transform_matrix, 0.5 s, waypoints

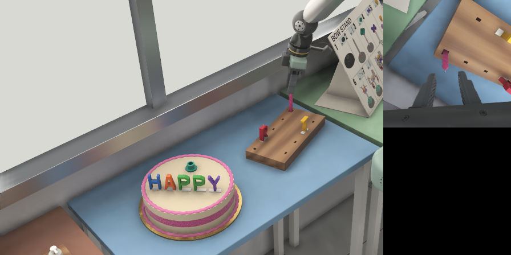R 536 87 907, 13 16 -98, -77 64 0, 35. Camera -624 1233 1882, 69 -45 -56, -60 -80 -10
matrix: -0.629 -0.766 0.129 0.536 -0.750 0.643 0.158 0.087 -0.204 0.003 -0.979 0.907; gripper: 0.035

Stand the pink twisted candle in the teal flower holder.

matrix: -0.630 -0.766 0.129 0.537 -0.750 0.643 0.155 0.084 -0.202 0.001 -0.979 0.859
